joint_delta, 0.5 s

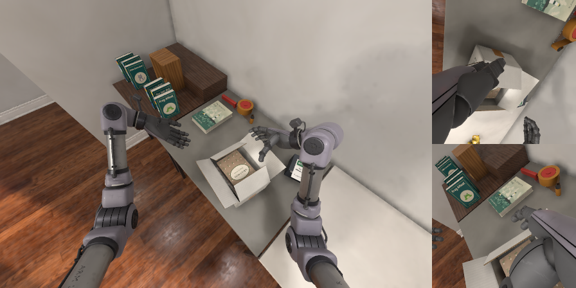R joints 29 7 114 50 -108 59, 529 -134 337, -25 80 -54, 90 -1 -43, 96, tips 16 -38 107, 29 132 104, 5 133 105, -19 133 102, -45 125 82. L joints 41 10 87 75 -105 126, 613 113 373, 7 -99 15, -1 15 99, 30, tips 56 -104 74, 30 -143 97, 5 -154 102, -20 -144 98, -44 -123 85. Torso joints 508. Base. Head 0 58. Camera 229 0 837, 53 0 -85, 0 -100 0

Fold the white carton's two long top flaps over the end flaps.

R499501501500501501500t500500500i500500500m500500500r500500500l500500500 L500500499500500499500i500500500r500500500l500499499 B503478528 E501500
